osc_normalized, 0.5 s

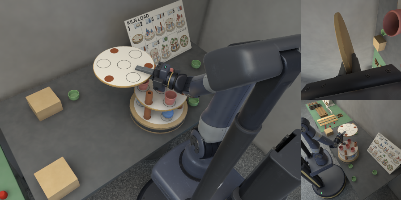R 429 46 301, 87 50 -2, -2 -1 -100, 8. Base. Camera -151 501 974, 48 -44 -75, -61 -79 7

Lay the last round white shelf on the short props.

[-0.395, -0.610, -0.096, 0.001, -0.001, -0.064, 1.00, 0.000, 0.000, 0.000]
